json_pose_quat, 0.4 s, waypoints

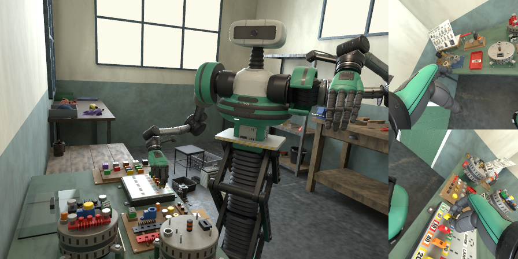R 283 -273 69, 6 7 -100, 57 82 9, 2, tips 15 38 123, 23 55 125, 6 55 125, -10 43 56, -22 42 51. L 379 330 439, 0 0 -100, -100 0 0, 96, tips 15 12 123, 21 -106 124, 4 -106 125, -13 -107 122, -28 -104 102. Base. Camera 1162 345 554, -86 -46 -22, -49 87 6
{"right": {"position": [0.283, -0.273, 0.069], "rotation": [0.016, 0.298, 0.954, 0.042], "gripper": 0.002, "thumb": [0.015, 0.038, 0.123], "index": [0.023, 0.055, 0.125], "middle": [0.006, 0.055, 0.125], "ring": [-0.010, 0.043, 0.056], "little": [-0.022, 0.042, 0.051]}, "left": {"position": [0.379, 0.330, 0.439], "rotation": [0.001, -0.707, 0.707, -0.001], "gripper": 0.096, "thumb": [0.015, 0.012, 0.123], "index": [0.021, -0.106, 0.124], "middle": [0.004, -0.106, 0.125], "ring": [-0.013, -0.107, 0.122], "little": [-0.028, -0.104, 0.102]}, "base": [0.000, 0.000, 0.000]}

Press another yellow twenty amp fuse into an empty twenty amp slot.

{"right": {"position": [0.283, -0.273, 0.055], "gripper": 0.000, "thumb": [0.023, 0.088, 0.086], "index": [0.017, 0.026, 0.108], "middle": [0.004, 0.029, 0.107], "ring": [-0.010, 0.044, 0.056], "little": [-0.021, 0.041, 0.051]}}
